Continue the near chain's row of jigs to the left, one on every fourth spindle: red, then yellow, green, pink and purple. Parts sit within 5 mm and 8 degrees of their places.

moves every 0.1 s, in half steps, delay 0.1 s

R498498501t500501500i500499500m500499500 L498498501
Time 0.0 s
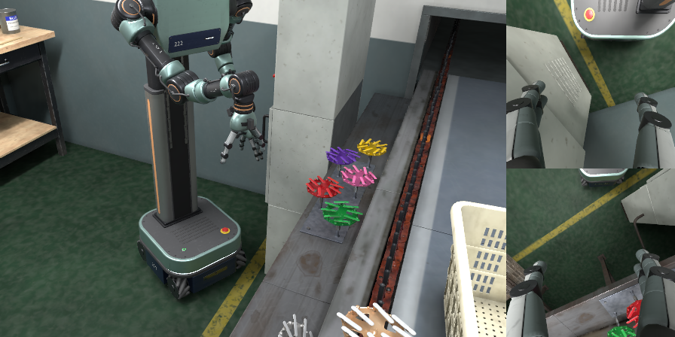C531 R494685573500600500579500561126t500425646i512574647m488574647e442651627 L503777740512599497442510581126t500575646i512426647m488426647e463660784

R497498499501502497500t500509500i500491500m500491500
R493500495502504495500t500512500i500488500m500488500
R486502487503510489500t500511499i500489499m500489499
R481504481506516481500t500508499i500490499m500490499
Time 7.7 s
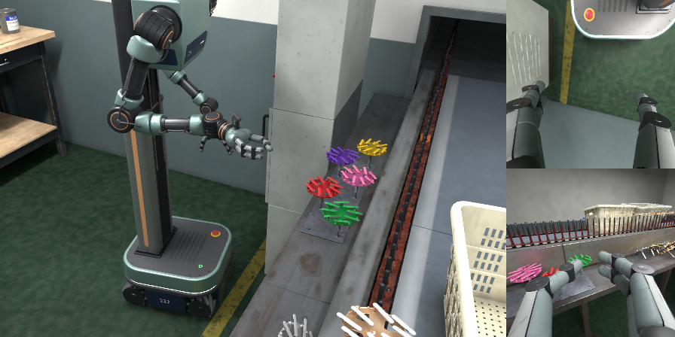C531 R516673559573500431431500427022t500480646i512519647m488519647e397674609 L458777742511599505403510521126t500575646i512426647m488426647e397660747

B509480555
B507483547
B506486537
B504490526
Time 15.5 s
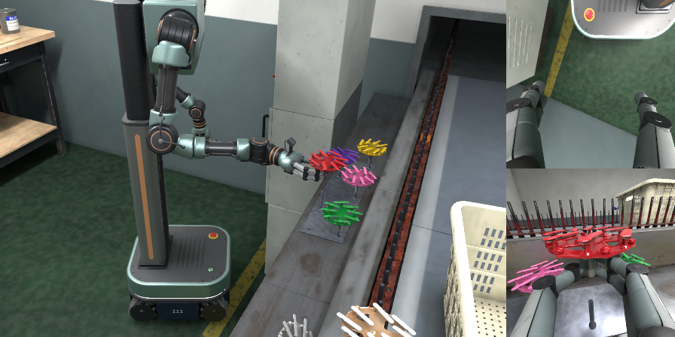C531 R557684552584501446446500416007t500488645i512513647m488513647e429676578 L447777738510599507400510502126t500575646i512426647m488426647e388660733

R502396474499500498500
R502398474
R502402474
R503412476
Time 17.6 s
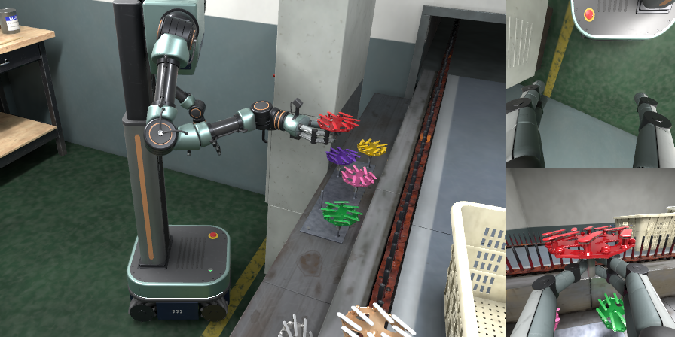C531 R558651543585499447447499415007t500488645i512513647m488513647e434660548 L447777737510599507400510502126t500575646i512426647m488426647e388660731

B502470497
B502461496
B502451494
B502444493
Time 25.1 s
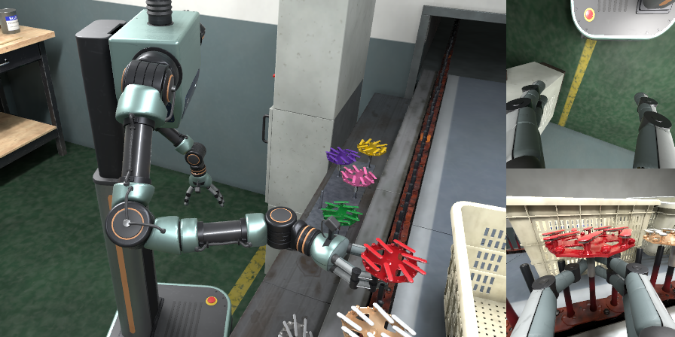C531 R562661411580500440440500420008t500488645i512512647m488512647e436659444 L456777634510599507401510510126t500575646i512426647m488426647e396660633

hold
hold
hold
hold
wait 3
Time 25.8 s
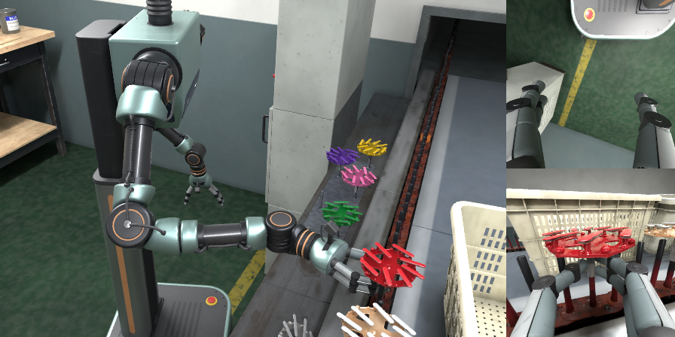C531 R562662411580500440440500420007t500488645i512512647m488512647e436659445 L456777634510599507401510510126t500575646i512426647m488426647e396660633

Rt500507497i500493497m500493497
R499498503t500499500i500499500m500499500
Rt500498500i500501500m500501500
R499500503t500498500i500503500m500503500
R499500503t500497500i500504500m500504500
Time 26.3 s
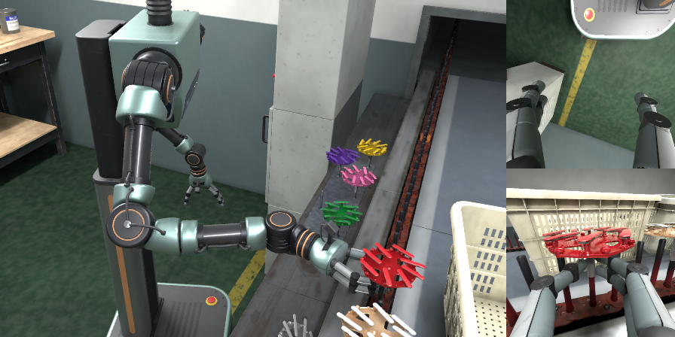C531 R562662411580500440440500420011t500486646i512514647m488514647e436659445 L456777634510599507401510510126t500575646i512426647m488426647e396660633

hold
R498500501i500501500m500501500
Rt500498500
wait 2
Rt500498500
hold
R501500502
hold
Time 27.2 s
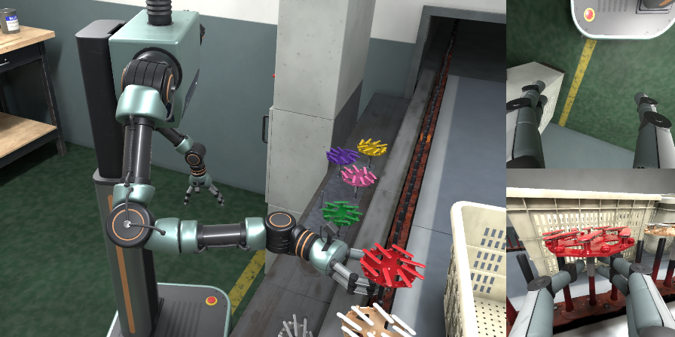C531 R562663411580500440440500420017t500483645i512517647m488517647e436659445 L455777634510599507401510510126t500575646i512426647m488426647e396660633

R501500502
hold
hold
R491498509
R480498517t500495501i500502500m500502500
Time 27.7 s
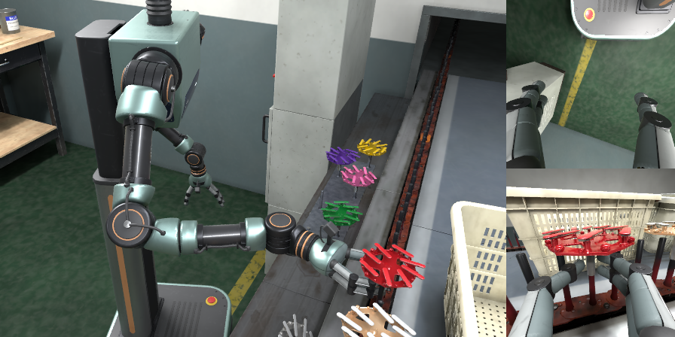C531 R562663411580500440440500420017t500482645i512517647m488517647e435659445 L455777634510599507401510510126t500575646i512426647m488426647e396660633

R459498530t500496501
R442500541t500498500
R428504544
R421508543500504500500t500501500
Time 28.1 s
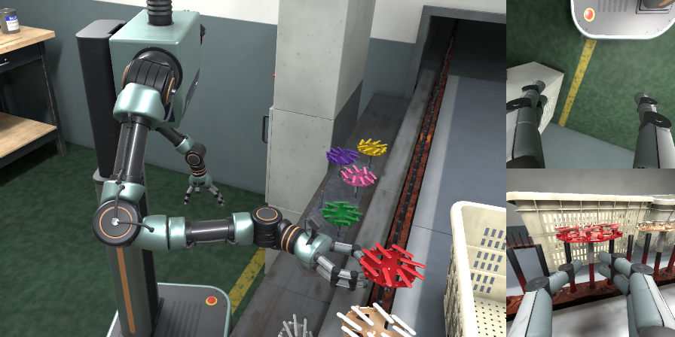C531 R553663417580500440440500420022t500479646i512519647m488519647e429657443 L456777634510599507401510510126t500575646i512426647m488426647e396660633

R414518535500512500500
R410528526500522500500
R408534518500526500500
R406538514500528500500
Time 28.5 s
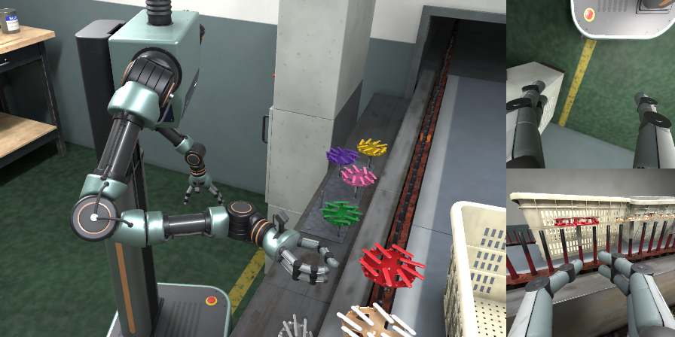C531 R533669424572500431431500428022t500480646i512519647m488519647e414656447 L455777634510599507401510510126t500575646i512426647m488426647e396660633

R412538509500526500500
R423534508500524500500
R442526505500518500500
R460518505500514500500
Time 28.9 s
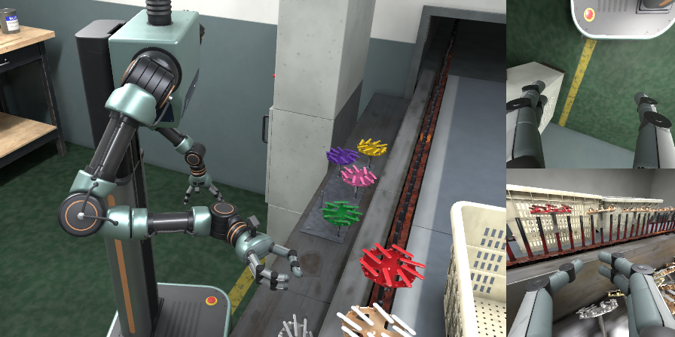C531 R516676425560500420420500440022t500480646i512519647m488519647e405660458 L455777634510599507401510510126t500575646i512426647m488426647e396660633

R477510503
R485506501500504500500
R491502500500502500500
hold
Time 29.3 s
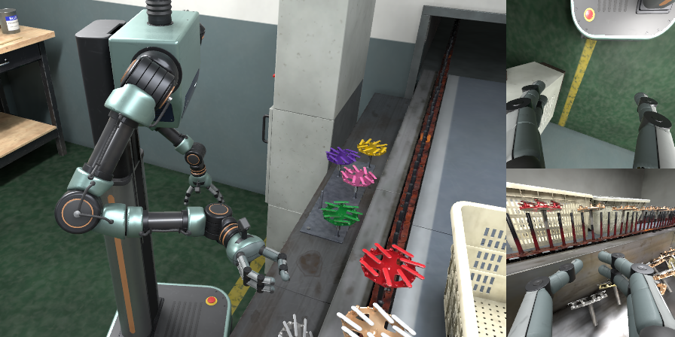C531 R512678425557500418418500443022t500480646i512519647m488519647e403660460 L455777634510599507401510510126t500575646i512426647m488426647e396660633

hold
R501500502
hold
hold
hold
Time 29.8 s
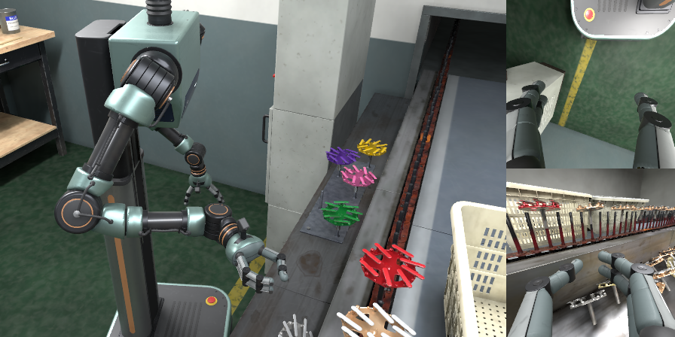C531 R512678425557500418418500443022t500480646i512519647m488519647e403660461 L455777634510599507401510510126t500575646i512426647m488426647e396660633

B500504506
B501511516
B502520529
B502528541
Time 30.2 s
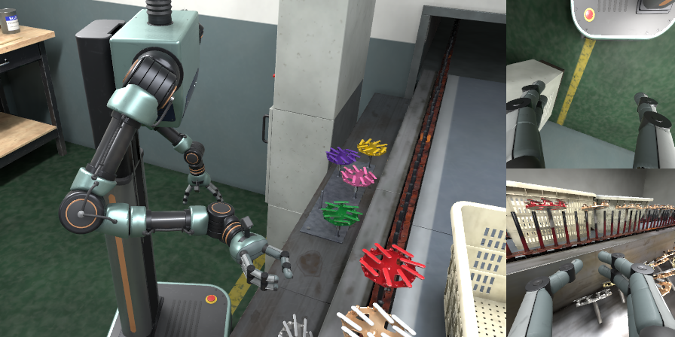C531 R518678431560501420420500440022t500480646i512519647m488519647e407660463 L453777638510599508401510506126t500575646i512426647m488426647e394660635

B502536552
B502541560
B502547569
B501551575
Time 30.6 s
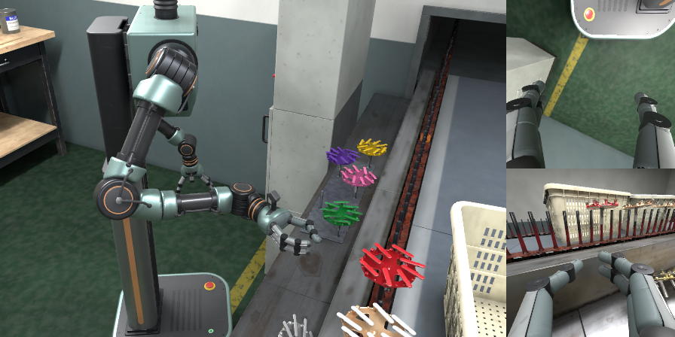C531 R537678461571500429429500429022t500480646i512519647m488519647e420660474 L443777655509599508401510492126t500575646i512426647m488426647e386660643

B501555581
B501556583
B501557584
B501557584
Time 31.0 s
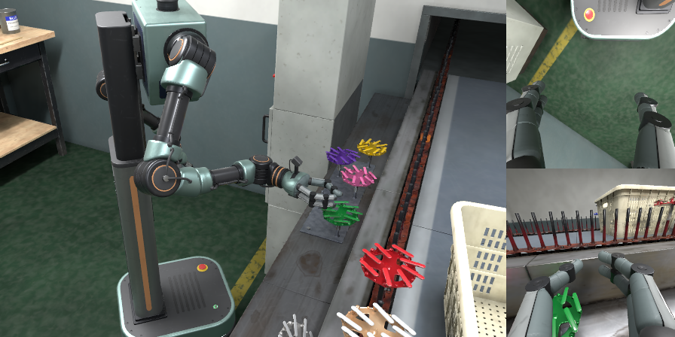C531 R557678510585501447447500415022t500480646i512519647m488519647e440660496 L422777679507599510405510469126t500575646i512426647m488426647e370660653

B501553578
B501549573
B501545567
B501540560
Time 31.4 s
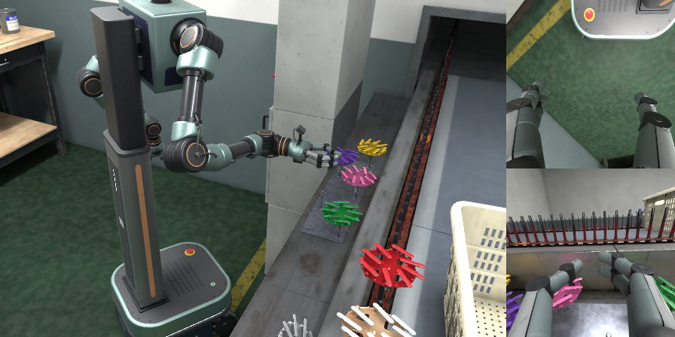C531 R566678567595500469469500405022t500480646i512519647m488519647e458660529 L394777698504599511415510447126t500575646i512426647m488426647e348660662

B501533549
B502525538
B502517526
B501509514
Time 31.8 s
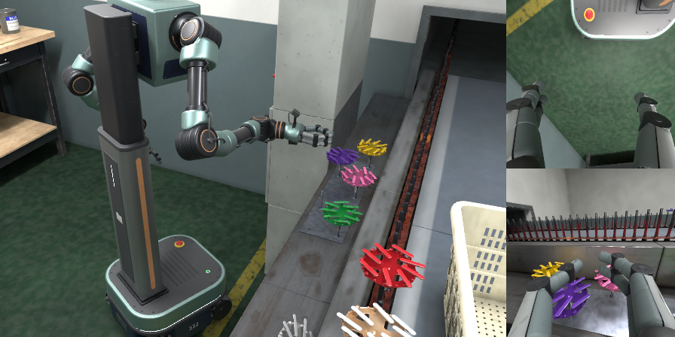C531 R565677595598500480480500402022t500480646i512519647m488519647e462660544 L379777705503599512422510438126t500575646i512426647m488426647e337660663

hold
hold
hold
hold
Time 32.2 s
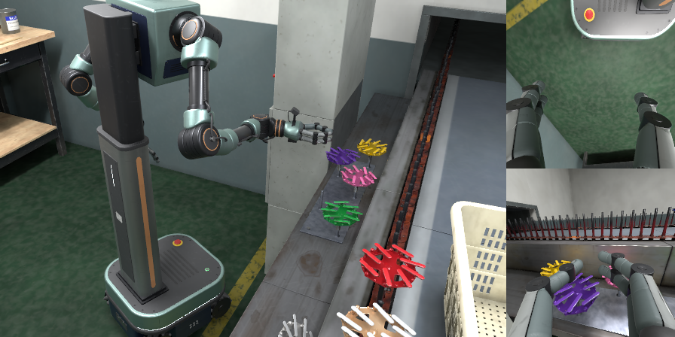C531 R565678596598501481481500402022t500480646i512519647m488519647e462660545 L379777705503599512423510437126t500575646i512426647m488426647e337660663

R499498503
hold
hold
hold
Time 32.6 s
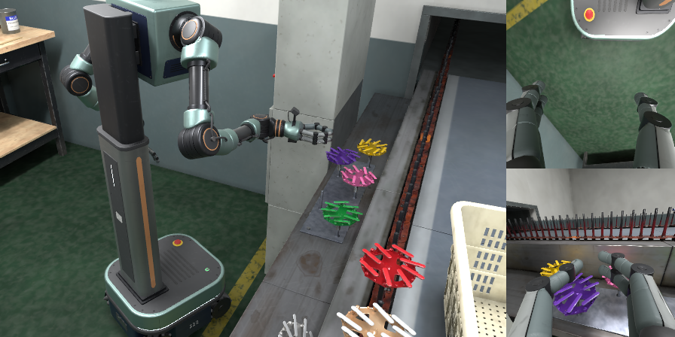C531 R565678596598500481481500402022t500480646i512519647m488519647e462660545 L379777705503599512423510437126t500575646i512426647m488426647e337660663

R500500513500502500500
R502500530500504500500
R505504558500508500500
R507512584499512498500
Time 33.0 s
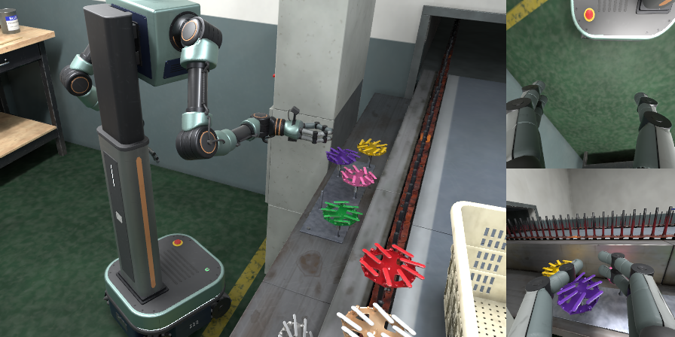C531 R566678600598500479479500402022t500480646i512519647m488519647e460664549 L379777705503599512423510437126t500575646i512426647m488426647e337660663

R512530597499514498500
R514548598500512500500
R517570581500508500500
R520590562
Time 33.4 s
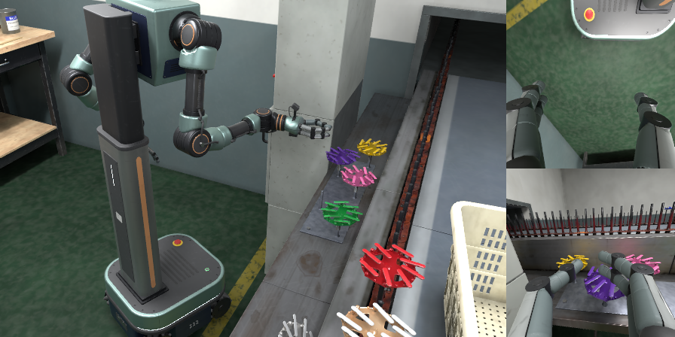C531 R568685619595500470470500405022t500480646i512519647m488519647e453678580 L379777705503599512423510437126t500575646i512426647m488426647e337660663

R519600533
R518600513
R513582500
R510560497
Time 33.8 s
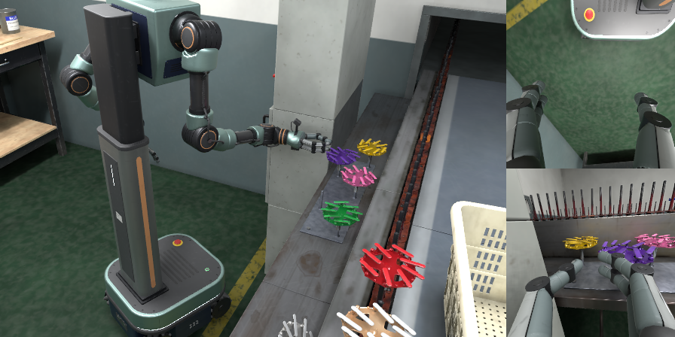C531 R572707625595499469469500405022t500480646i512519647m488519647e460680595 L379777705503599512423510437126t500575646i512426647m488426647e337660663

R505536497
R503520496
R501510497
hold
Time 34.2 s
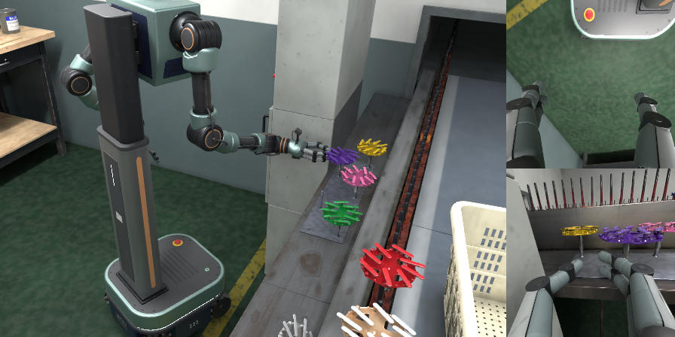C531 R573712625595499469469500405022t500480646i512519647m488519647e462680596 L379777705503599512423510437126t500575646i512426647m488426647e337660663

R500500500
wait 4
R499500498
hold
R501500497
hold
hold
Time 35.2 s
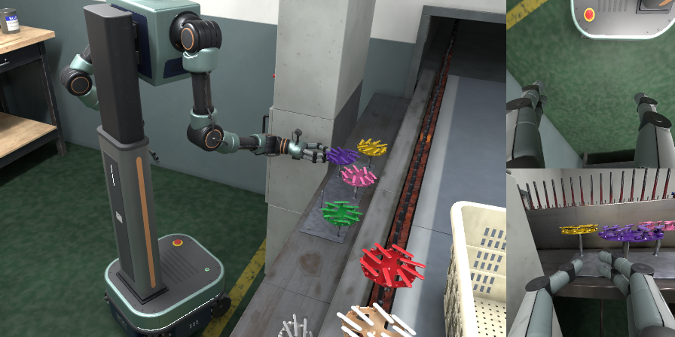C531 R573713625595500469469500405022t500480646i512519647m488519647e462680596 L379777705503599512423510437126t500575646i512426647m488426647e337660663

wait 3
R510498497500498500500
R522500495
R535500493500496500500
R544500493500494500500
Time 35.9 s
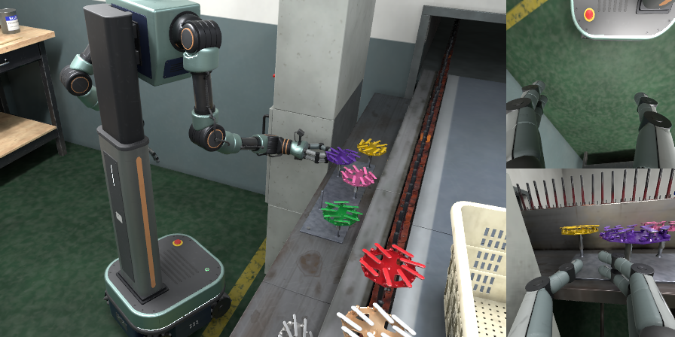C531 R577713624596500471471500404022t500480646i512519647m488519647e465680595 L379777705503599512423510437126t500575646i512426647m488426647e337660663

R547500491501494502500
R547500491501494502500
R547500491500494500500
R546498492500494500500
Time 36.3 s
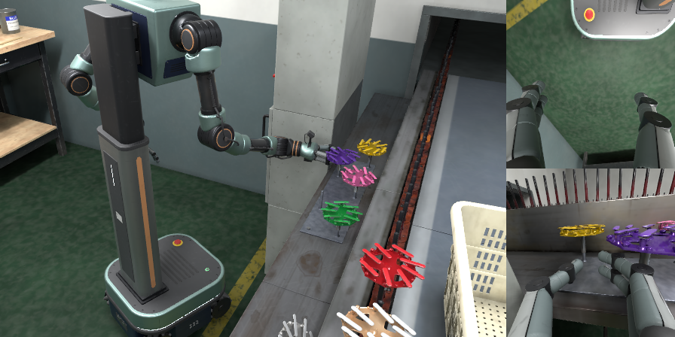C531 R587713623597500475475500403022t500480646i512519647m488519647e473679594 L379777705503599512423510437126t500575646i512426647m488426647e337660663

R546500492500494500500
R548500493500494500500
R547500496
R548498498
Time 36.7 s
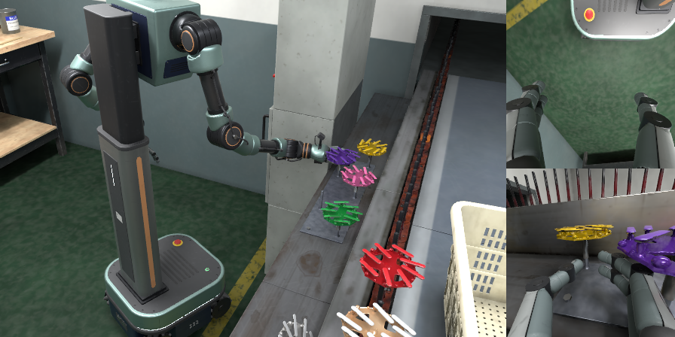C531 R597713621598500479479500402022t500480646i512519647m488519647e481678594 L379777705503599512423510437126t500575646i512426647m488426647e337660663

R547498500501504502500
R547498503500510500500
R542498503500512500500
R535498502500510500500
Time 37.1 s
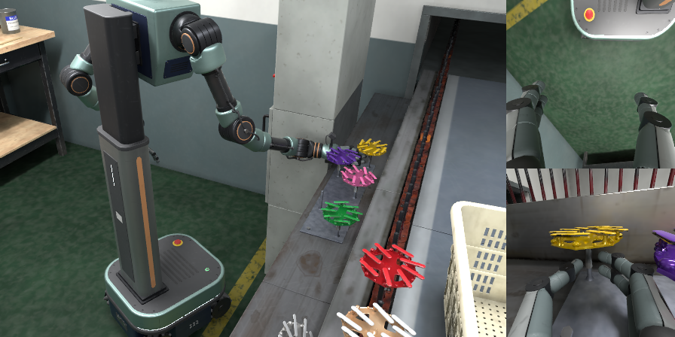C531 R605713622597499475475500403022t500480646i512519647m488519647e488676599 L379777705503599512423510437126t500575646i512426647m488426647e337660663

R524498499501506502500
R514498497501504502500
R507498496
R503498496500502500500
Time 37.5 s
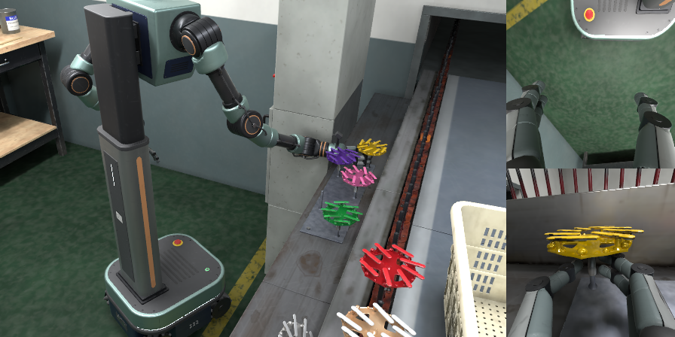C531 R610713621595500470470500405022t500480646i512519647m488519647e495673605 L379777705503599512423510437126t500575646i512426647m488426647e337660663

hold
hold
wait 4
Rt500506500i500494500m500494500
R497496499
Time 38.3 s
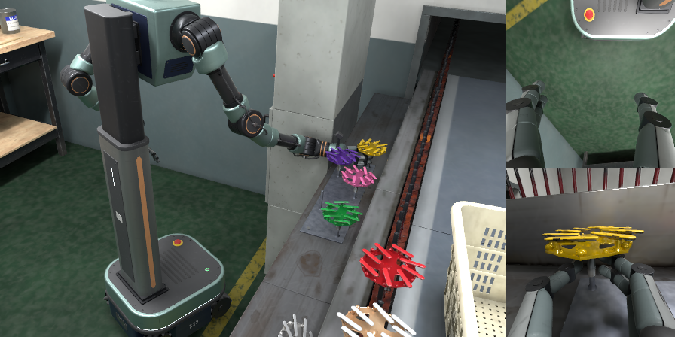C531 R611713621595500470470500405021t500480646i512519647m488519647e496672605 L379777705503599512423510437126t500575646i512426647m488426647e337660663

R497494499t500506499i500493499m500494499
R499494498t500506499i500493499m500493499
R500494500t500501500i500498500m500497500
R500494500t500506498i500496498m500496498
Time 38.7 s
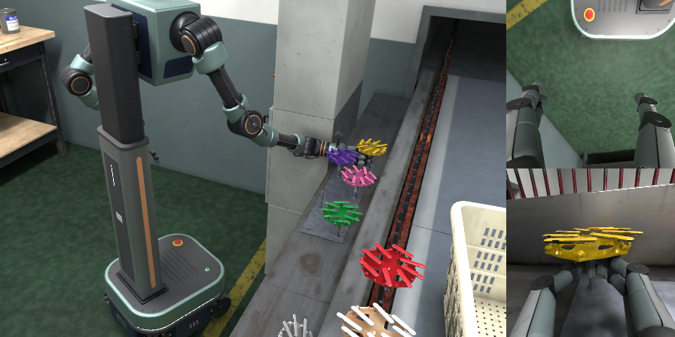C531 R610713621595501470470500405010t500486646i512513647m488513647e495673604 L379777705503599512423510437126t500575646i512426647m488426647e337660663

Rt500511495i500491496m500492496
R498492501t500516493i500488495m500488495
R498486501t500515493
R497480499i500488495
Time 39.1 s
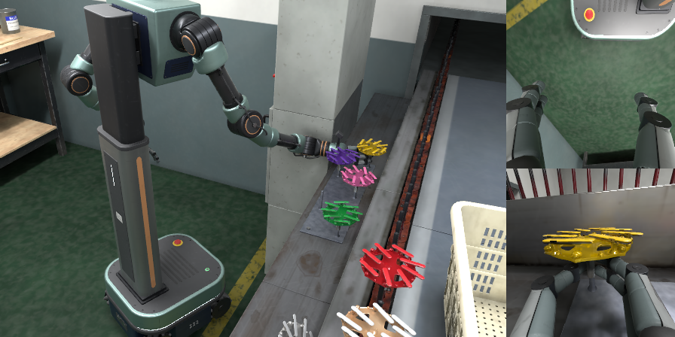C531 R611713621595501470470500405008t500487645i512512647m488512646e495673604 L379777705503599512423510437126t500575646i512426647m488426647e337660663

R497474499m500488495
R497470499
R498470501
R497474499
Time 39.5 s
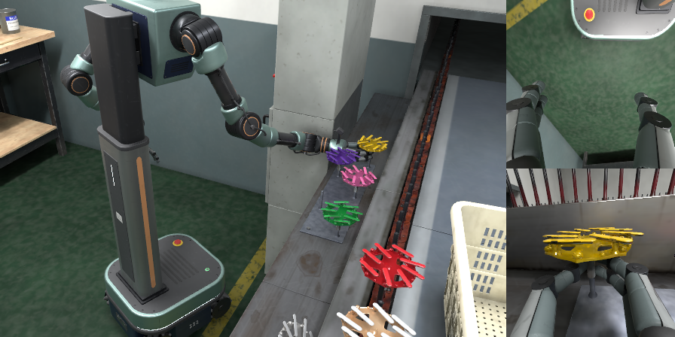C531 R611708621595501470470500405008t500487645i512512647m488512647e493674601 L379777705503599512423510437126t500575646i512426647m488426647e337660663

hold
hold
R497496499
hold
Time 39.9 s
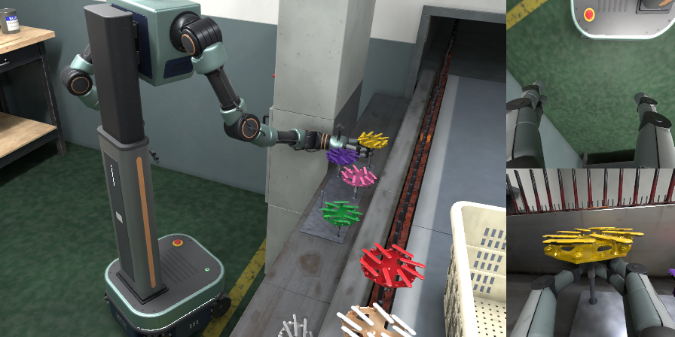C531 R611705621595501470470500405008t500487645i512512647m488512647e493674600 L379777705503599512423510437126t500575646i512426647m488426647e337660663

hold
hold
hold
hold
R497496499
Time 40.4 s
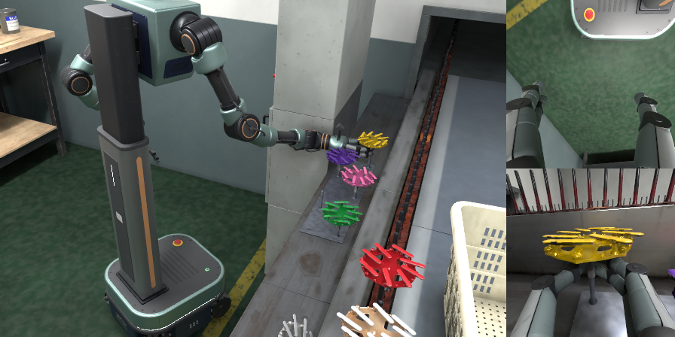C531 R611705621595500470470500405008t500487645i512512647m488512647e492674600 L379777705503599512423510437126t500575646i512426647m488426647e337660663

hold
hold
R497486499
R497472499
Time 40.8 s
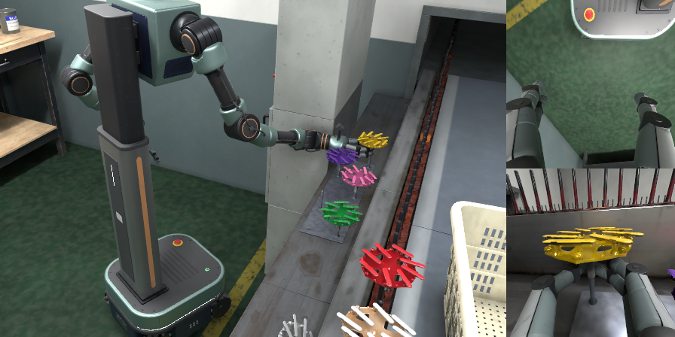C531 R610705621595501470470500405008t500487645i512512647m488512647e492674600 L379777705503599512423510437126t500575646i512426647m488426647e337660663

R497450499
R497434499
R497418499499496498500
R496410497499492498500
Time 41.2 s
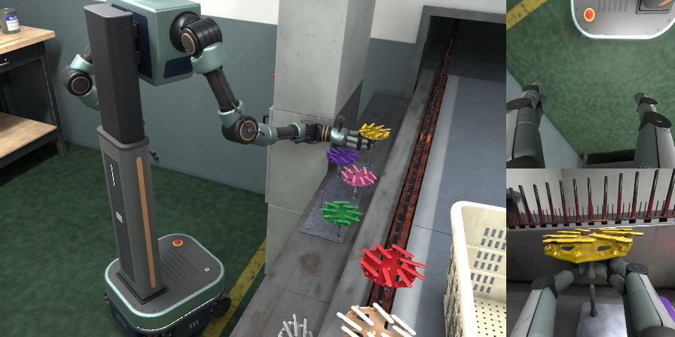C531 R610693621596500471471500404008t500487645i512512647m488512646e490675594 L379777705503599512423510437126t500575646i512426647m488426647e337660663

R497400495499484498500
R499392494502478499500
R499392494502474499500
R498390496501474497500
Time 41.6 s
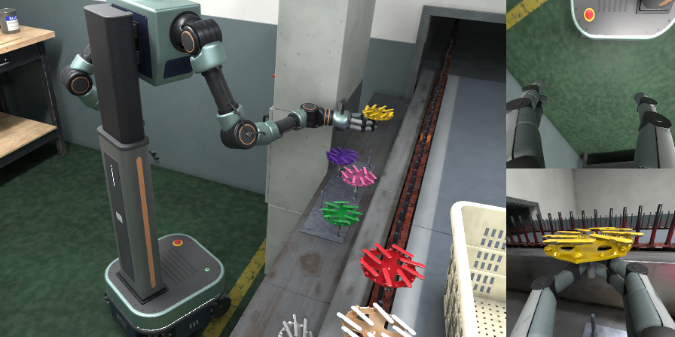C531 R610672620599500484484500401008t500487645i512512647m488512646e491672579 L379777705503599512423510437126t500575646i512426647m488426647e337660663

R496396497499476498500
R496406497499478498500
R496426497499482498500
R499450498500488500500
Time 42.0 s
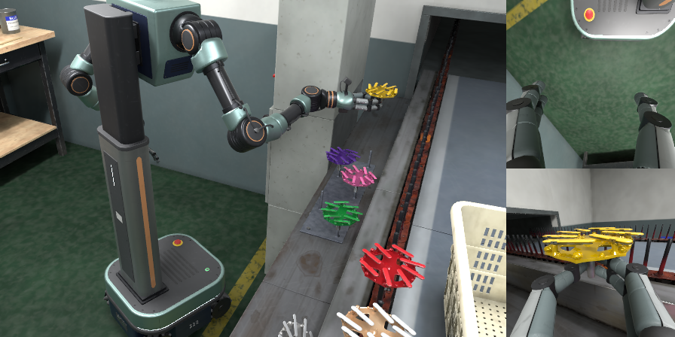C531 R610656620600500499499500400008t500487645i512512647m488512646e497664565 L379777705503599512423510437126t500575646i512426647m488426647e337660663

R499468498500494500500
R497480499500496500500
R498488501
R498490501
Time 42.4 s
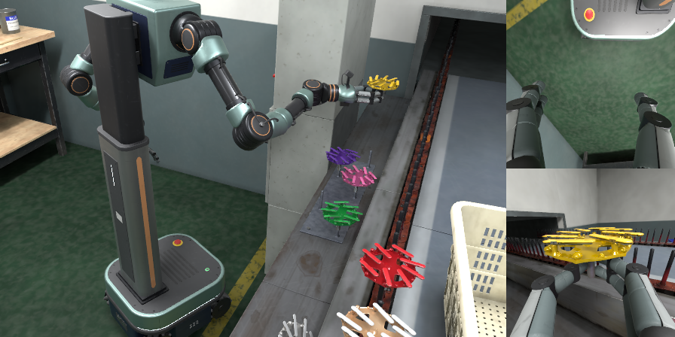C531 R610650620600500504504500400008t500487645i512512647m488512646e501658558 L379777705503599512423510437126t500575646i512426647m488426647e337660663

hold
hold
hold
B498498498
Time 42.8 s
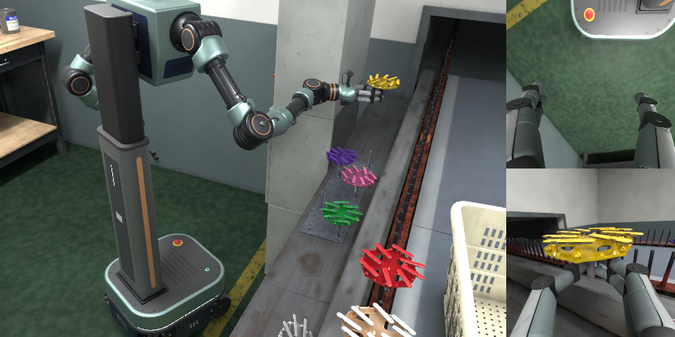C531 R610650620600500504504500400008t500487645i512512647m488512646e501657557 L379777705503599512423510437126t500575646i512426647m488426647e337660663

B493492492
B485484484
B477476475
B469468467
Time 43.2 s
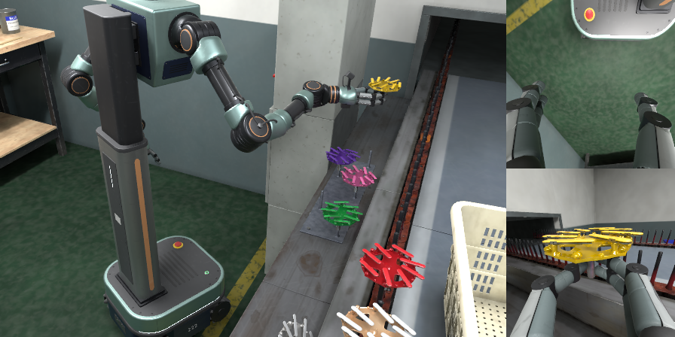C531 R609649606600500499499500400007t500487645i512512646m488512646e498657546 L381777699503599511420509441126t500575646i512426647m488426647e338660658

B462462461
B457457455
B454454452
B450451447
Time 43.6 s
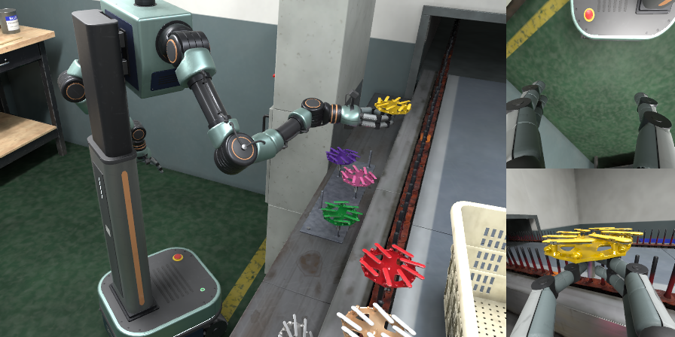C531 R604650563599500489489500401007t500487645i512512647m488512646e488657522 L387777681504599512414510449126t500575646i512426647m488426647e339660647

B450451448
B449451447
B452453450
B457458454
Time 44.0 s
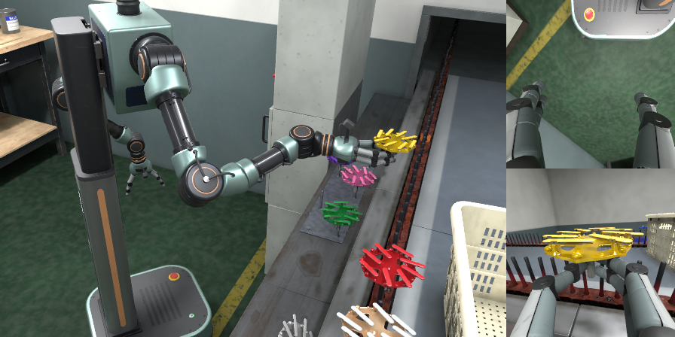C531 R588650506597500474474500403007t500487645i512512647m488512646e468657482 L391777655506599511408510463126t500575646i512426647m488426647e339660629

B462463459
B468468466
B476475474
B484483482
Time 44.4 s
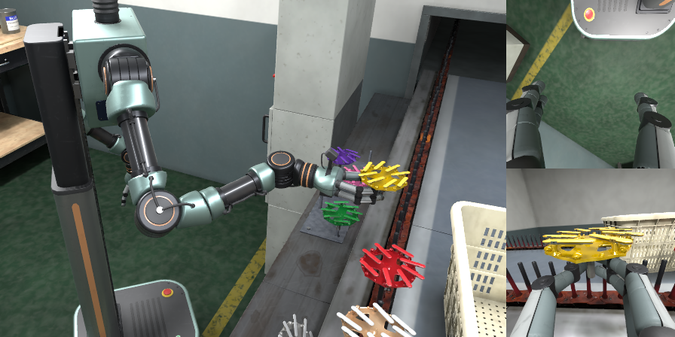C531 R571649466593500464464500407007t500487645i512512647m488512646e448657454 L392777636507599510404510473126t500575646i512426647m488426647e337660615

B492491490
hold
hold
hold
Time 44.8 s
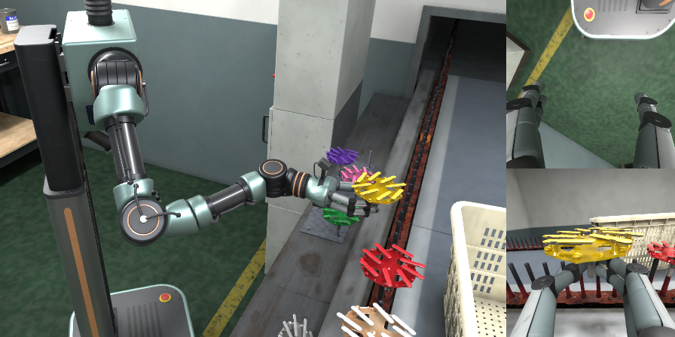C531 R567649458592500462462500408007t500487645i512512647m488512646e441657447 L392777632508599510404510475126t500575646i512426647m488426647e336660611

hold
hold
hold
hold
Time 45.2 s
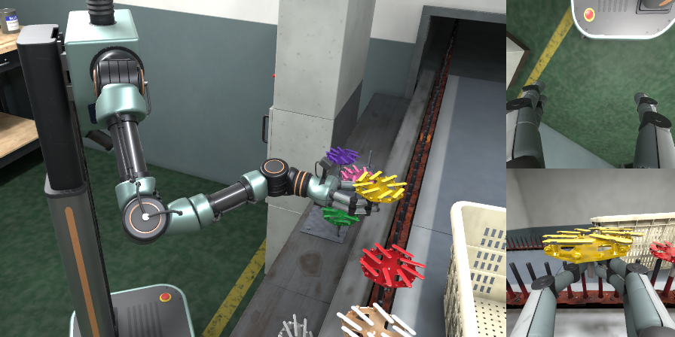C531 R567650458592500461461500408007t500487645i512512647m488512646e442657447 L392777632507599510404510475126t500575646i512426647m488426647e336660611

hold
R505492497500498500500
R513488486500496500500
R527482473500492500500
